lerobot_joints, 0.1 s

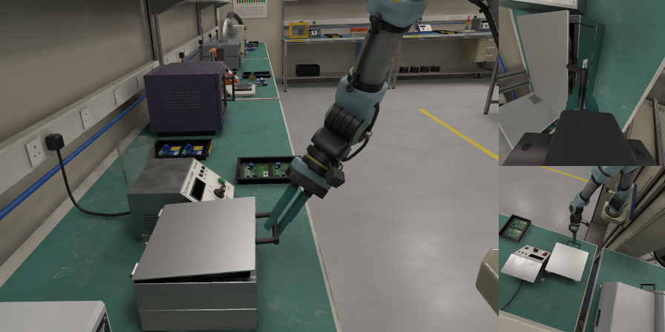R joints 26 22 -24 136 85 41 -37, 539 -352 996, 57 17 -81, -82 0 -58, 12. Torso joints 722. Camera 566 254 1395, 3 -91 -40, -100 -1 -3
{"j1.pos": 26.2, "j2.pos": 22.3, "j3.pos": -24.2, "j4.pos": 136.0, "j5.pos": 85.1, "j6.pos": 41.4, "j7.pos": -37.1, "grip.pos": 15, "t1.pos": 722.2}

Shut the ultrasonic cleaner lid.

{"j1.pos": 26.8, "j2.pos": 24.6, "j3.pos": -23.5, "j4.pos": 136.1, "j5.pos": 87.4, "j6.pos": 41.4, "j7.pos": -40.2, "grip.pos": 0, "t1.pos": 722.2}
